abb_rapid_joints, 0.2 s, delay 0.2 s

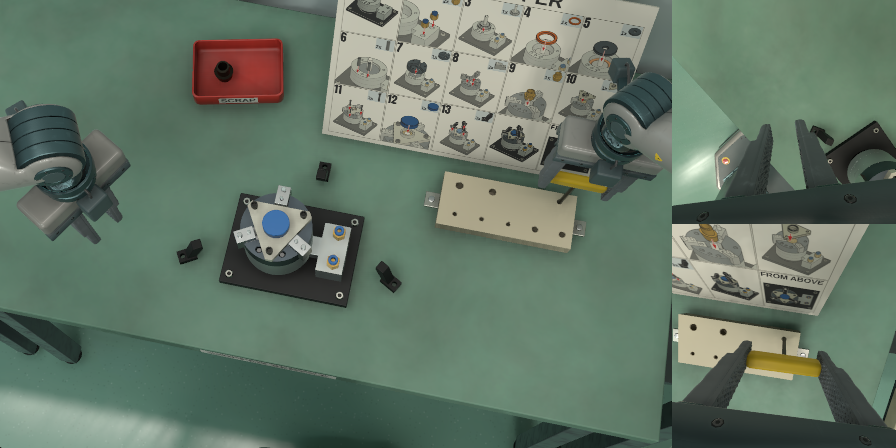R joints 108 48 -123 97 -79 66 48, 633 -327 103, 4 5 -100, -7 -100 -5, 79. L joints 106 60 -105 128 95 -84 -58, 474 305 159, 0 0 -100, 83 -56 0, 29. Torso joints 680. Base. Camera 119 -40 1328, 32 3 -95, 13 -99 1
T_ROB_R: MoveAbsJ [108.5,47.6,-123.2,97.3,-79.2,65.9,48.2], vmax, fine, tool0;
T_ROB_R: g_MoveTo 78.8;
T_ROB_L: MoveAbsJ [105.7,60.4,-105.2,127.6,94.8,-84.2,-58.2], vmax, fine, tool0;
T_ROB_L: g_MoveTo 28.9;
Set_torso [679.9];
Set_base [0.0,0.0,0.0];

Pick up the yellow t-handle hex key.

T_ROB_R: MoveAbsJ [112.8,47.5,-121.5,97.1,-75.9,71.9,47.4], vmax, fine, tool0;
T_ROB_R: g_MoveTo 69.0;
Set_base [-0.1,0.0,0.0];
